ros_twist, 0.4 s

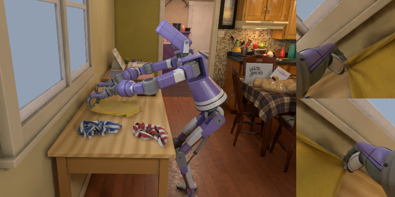R 760 -139 865, 40 0 -92, 92 1 40, 0, tips 17 42 122, 21 58 125, 4 57 125, -13 52 121. L 760 149 864, 40 0 -91, -91 0 -40, 1, tips 15 -40 123, 20 -56 125, 4 -56 125, -12 -51 122. Base. Camera 394 1794 1450, -2 -95 -30, -100 1 2

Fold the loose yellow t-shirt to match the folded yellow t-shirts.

right_twist: {linear: {x: 0.002, y: 0.001, z: -0.004}, angular: {x: 0.00, y: 0.00, z: 0.00}}
right_gripper: {position: 0.000}
right_thumb: {thumb_x: 0.000, thumb_y: 0.000, thumb_z: 0.000}
right_index: {index_x: 0.000, index_y: 0.000, index_z: 0.000}
right_middle: {middle_x: 0.000, middle_y: 0.000, middle_z: 0.000}
right_ring: {ring_x: 0.000, ring_y: 0.000, ring_z: 0.000}
left_twist: {linear: {x: 0.003, y: -0.001, z: -0.003}, angular: {x: 0.00, y: 0.00, z: 0.00}}
left_gripper: {position: 0.000}
left_thumb: {thumb_x: 0.000, thumb_y: 0.000, thumb_z: 0.000}
left_index: {index_x: 0.000, index_y: 0.000, index_z: 0.000}
left_middle: {middle_x: 0.000, middle_y: 0.000, middle_z: 0.000}
left_ring: {ring_x: 0.000, ring_y: 0.000, ring_z: 0.000}
cmd_vel: {linear: {x: 0.000, y: 0.000}, angular: {z: 0.000}}
